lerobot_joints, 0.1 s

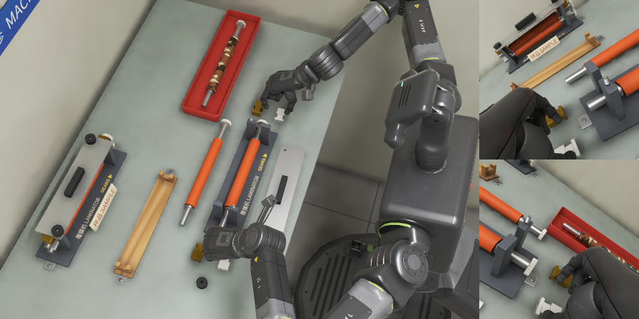R joints 122 68 -117 135 -123 61 -103, 442 -222 53, 0 11 -99, 100 2 1, 27, tips 15 18 125, 15 76 126, 6 44 74, -10 40 65, -21 39 59. L joints 127 66 -123 135 55 -60 82, 441 221 53, 1 -11 -99, -100 -1 -1, 27, tips 15 -17 124, 15 -76 126, 6 -44 74, -10 -41 65, -22 -40 58. Torso joints 181. Base. Camera 219 784 1456, 16 -49 -85, -95 -33 1
{"right_j1.pos": 122.0, "right_j2.pos": 68.2, "right_j3.pos": -116.8, "right_j4.pos": 134.6, "right_j5.pos": -123.1, "right_j6.pos": 61.1, "right_j7.pos": -102.9, "right_grip.pos": 29, "right_thumb_x.pos": 15.2, "right_thumb_y.pos": 17.5, "right_thumb_z.pos": 124.6, "right_index_x.pos": 15.2, "right_index_y.pos": 76.3, "right_index_z.pos": 125.9, "right_middle_x.pos": 6.0, "right_middle_y.pos": 43.5, "right_middle_z.pos": 74.1, "right_ring_x.pos": -9.7, "right_ring_y.pos": 40.2, "right_ring_z.pos": 65.5, "right_little_x.pos": -21.0, "right_little_y.pos": 38.8, "right_little_z.pos": 58.7, "left_j1.pos": 127.3, "left_j2.pos": 66.5, "left_j3.pos": -123.2, "left_j4.pos": 135.4, "left_j5.pos": 55.3, "left_j6.pos": -60.4, "left_j7.pos": 82.1, "left_grip.pos": 29, "left_thumb_x.pos": 15.2, "left_thumb_y.pos": -17.3, "left_thumb_z.pos": 124.4, "left_index_x.pos": 14.8, "left_index_y.pos": -76.0, "left_index_z.pos": 125.9, "left_middle_x.pos": 6.0, "left_middle_y.pos": -43.5, "left_middle_z.pos": 74.2, "left_ring_x.pos": -9.9, "left_ring_y.pos": -40.7, "left_ring_z.pos": 64.9, "left_little_x.pos": -21.8, "left_little_y.pos": -39.6, "left_little_z.pos": 58.0, "t1.pos": 180.6, "forward.pos": 0.0, "left.pos": 0.0, "turn_left.pos": 0.0}

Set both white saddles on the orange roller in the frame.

{"right_j1.pos": 121.9, "right_j2.pos": 74.1, "right_j3.pos": -118.4, "right_j4.pos": 135.3, "right_j5.pos": -123.9, "right_j6.pos": 59.0, "right_j7.pos": -107.9, "right_grip.pos": 28, "right_thumb_x.pos": 15.3, "right_thumb_y.pos": 17.6, "right_thumb_z.pos": 124.7, "right_index_x.pos": 15.2, "right_index_y.pos": 76.3, "right_index_z.pos": 125.9, "right_middle_x.pos": 5.7, "right_middle_y.pos": 43.6, "right_middle_z.pos": 74.3, "right_ring_x.pos": -9.8, "right_ring_y.pos": 40.2, "right_ring_z.pos": 65.7, "right_little_x.pos": -20.7, "right_little_y.pos": 38.9, "right_little_z.pos": 58.9, "left_j1.pos": 125.8, "left_j2.pos": 73.1, "left_j3.pos": -122.7, "left_j4.pos": 136.6, "left_j5.pos": 53.9, "left_j6.pos": -60.1, "left_j7.pos": 77.3, "left_grip.pos": 29, "left_thumb_x.pos": 15.2, "left_thumb_y.pos": -17.4, "left_thumb_z.pos": 124.4, "left_index_x.pos": 14.8, "left_index_y.pos": -76.0, "left_index_z.pos": 125.8, "left_middle_x.pos": 5.7, "left_middle_y.pos": -43.6, "left_middle_z.pos": 74.6, "left_ring_x.pos": -9.9, "left_ring_y.pos": -40.7, "left_ring_z.pos": 66.4, "left_little_x.pos": -21.6, "left_little_y.pos": -39.6, "left_little_z.pos": 58.1, "t1.pos": 179.0, "forward.pos": 0.0, "left.pos": 0.1, "turn_left.pos": 0.0}
